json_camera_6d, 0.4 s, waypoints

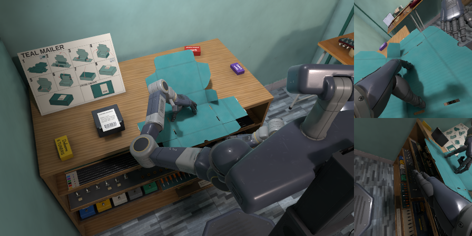R 283 177 1301, -5 66 75, -99 -14 6, 28, tips 56 104 74, 27 144 97, 5 151 106, -17 145 97, -40 122 85. L 32 -11 1340, 0 66 75, -89 34 -30, 96, tips 15 12 123, 24 -106 124, 7 -107 125, -10 -40 66, -22 -39 60. Base. Camera 1839, 1 -66 -75
{"right": {"position": [0.283, 0.177, 1.301], "rotation": [-0.144, 0.739, -0.659, -0.988, -0.144, 0.055], "gripper": 0.028, "thumb": [0.056, 0.104, 0.074], "index": [0.027, 0.144, 0.097], "middle": [0.005, 0.151, 0.106], "ring": [-0.017, 0.145, 0.097], "little": [-0.040, 0.122, 0.085]}, "left": {"position": [0.032, -0.011, 1.340], "rotation": [0.450, 0.668, -0.593, -0.893, 0.337, -0.299], "gripper": 0.096, "thumb": [0.015, 0.012, 0.123], "index": [0.024, -0.106, 0.124], "middle": [0.007, -0.107, 0.125], "ring": [-0.010, -0.040, 0.066], "little": [-0.022, -0.039, 0.060]}, "base": [0.000, 0.000, 0.000]}

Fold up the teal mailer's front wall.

{"right": {"position": [0.269, 0.149, 1.272], "rotation": [-0.184, 0.734, -0.654, -0.982, -0.167, 0.089], "gripper": 0.028, "thumb": [0.056, 0.104, 0.074], "index": [0.027, 0.143, 0.097], "middle": [0.005, 0.154, 0.101], "ring": [-0.017, 0.145, 0.098], "little": [-0.040, 0.121, 0.086]}, "left": {"position": [0.032, -0.003, 1.348], "rotation": [0.450, 0.669, -0.591, -0.893, 0.336, -0.300], "gripper": 0.096, "thumb": [0.015, 0.012, 0.123], "index": [0.024, -0.106, 0.124], "middle": [0.006, -0.106, 0.126], "ring": [-0.010, -0.040, 0.066], "little": [-0.021, -0.039, 0.060]}, "base": [0.000, 0.000, 0.000]}
